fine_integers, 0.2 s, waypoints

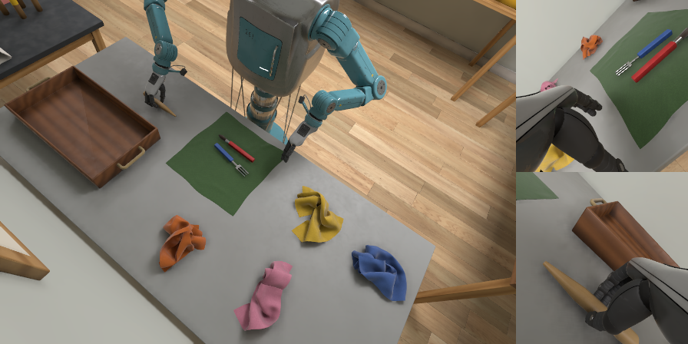R 466 -257 820, 0 0 -100, 100 1 0, 19, tips 16 28 125, 21 63 125, 4 62 126. L 307 336 882, -4 0 -100, -100 0 4, 96, tips 15 12 123, 21 -106 124, 4 -106 125. Base. Camera 941 511 1792, -44 -21 -87, -60 79 12
46631,-25713,81981,-22057,-22370,19,1936,1552,2844,12458,2084,6312,12545,444,6249,12587,30691,33589,88200,21972,-21994,-427,9600,1513,1195,12310,2122,-10564,12425,412,-10617,12530,0,0,0

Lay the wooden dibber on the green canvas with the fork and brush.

46602,-25728,81978,-22056,-22367,26,489,1552,3344,12358,2084,6112,12445,444,6149,12487,30692,33587,88200,21972,-21995,-427,9600,1512,1195,12310,2122,-10564,12425,411,-10617,12530,1,2,0
